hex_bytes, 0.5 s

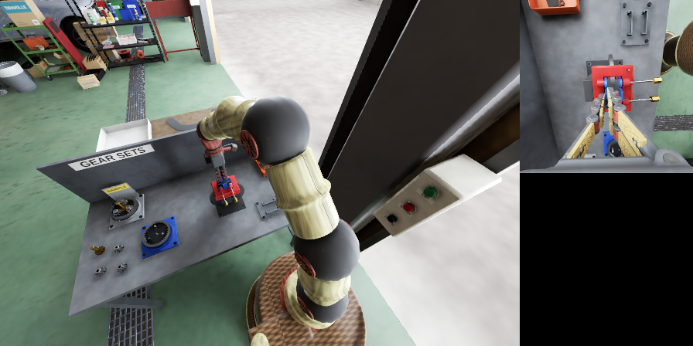R -180 681 510, 1 100 -1, 39 -1 -92, 4. Camera 931, 0 79 62, 100 0 0

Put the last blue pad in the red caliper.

7FE804868800800800FFC
